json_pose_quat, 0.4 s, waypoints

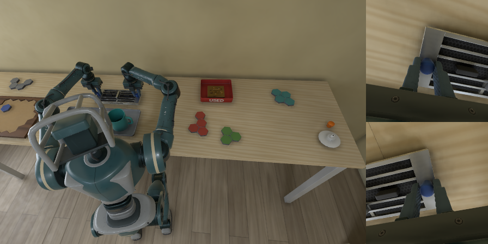R 556 -108 43, 3 0 -100, -26 -97 -1, 22. L 621 146 44, 2 -1 -100, -25 -97 0, 22. Base. Camera -361 -311 954, 58 -5 -81, -15 -99 -5
{"right": {"position": [0.556, -0.108, 0.043], "rotation": [0.001, -0.991, 0.130, -0.014], "gripper": 0.022}, "left": {"position": [0.621, 0.146, 0.044], "rotation": [0.002, 0.992, -0.125, 0.013], "gripper": 0.022}, "base": [0.000, 0.000, 0.000]}

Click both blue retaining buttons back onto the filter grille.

{"right": {"position": [0.555, -0.109, 0.042], "rotation": [-0.001, -0.991, 0.130, -0.014], "gripper": 0.000}, "left": {"position": [0.620, 0.146, 0.044], "rotation": [0.002, 0.992, -0.125, 0.014], "gripper": 0.000}}
